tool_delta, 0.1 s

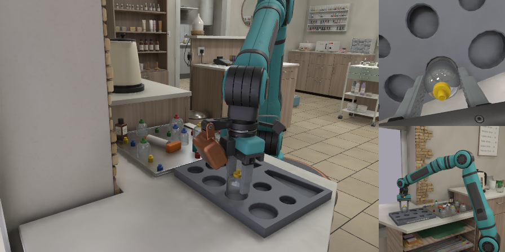R 118 321 594, 0 100 0, 40 0 -92, 48. Camera 1096, 1 30 95, 100 -2 0

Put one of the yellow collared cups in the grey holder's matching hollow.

R500500513500500500490
